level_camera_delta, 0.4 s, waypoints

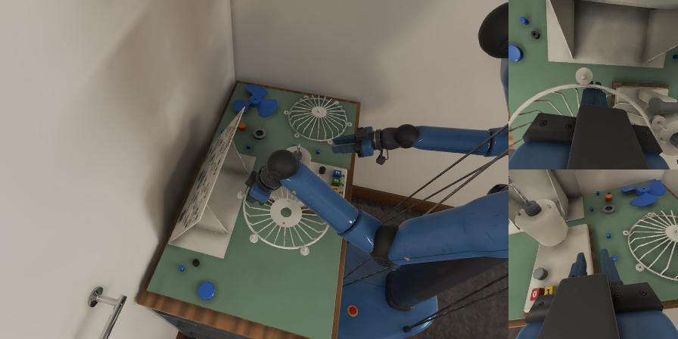R 292 855 691, -83 50 24, 27 0 96, 30. L -7 811 457, -33 93 14, 37 0 93, 3. Base. Camera 1806, 0 82 57, 100 0 0

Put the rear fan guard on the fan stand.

R500500500 L546417604500501499497 B500500500
